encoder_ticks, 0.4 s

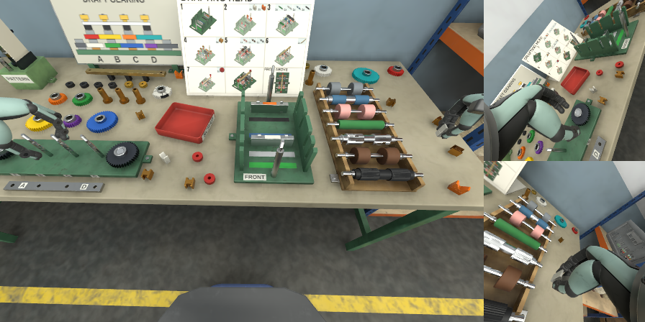R joints 20 80 12 114 92 -102 77, 497 -454 140, 0 -1 -100, 94 -35 0, 10, tips 12 27 104, 17 49 106, 3 50 105. L joints 120 123 -97 132 120 -64 26, 413 342 193, 0 -1 -100, -90 43 0, 36, tips 13 -15 104, 18 -64 105, 4 -64 105. Torso joints 159. Base. Head 0 42. Camera 196 0 459, 56 0 -83, 0 -100 0
2277,2963,2187,3343,3095,882,2925,10,12,27,104,17,49,106,3,50,105,3414,3453,946,3553,3412,1323,2339,36,13,-15,104,18,-64,105,4,-64,105,159,0,0,2048,2049,2526

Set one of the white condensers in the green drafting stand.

2555,2925,1911,3425,3117,788,3103,0,14,38,101,17,40,103,3,47,104,3415,3454,947,3553,3413,1322,2338,36,13,-15,104,18,-64,105,4,-63,105,159,0,0,2048,2048,2525
